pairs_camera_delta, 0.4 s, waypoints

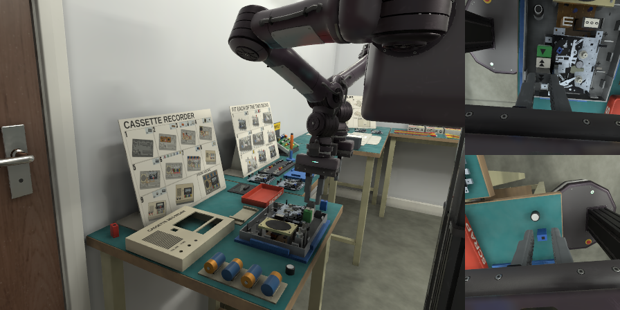R 322 68 1010, -3 97 24, 86 15 -49, 25. L 223 122 860, -10 99 12, -87 -14 47, 19. Base. Camera 1183, 3 -97 -24

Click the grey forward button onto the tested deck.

R: position x=+1 y=+0 z=+0 | L: position x=+0 y=+3 z=+1 rotation rx=+0.1 ry=+0.0 rz=+0.0 grip=-19 | base forward=+0 left=+0 turn_left=+0.0
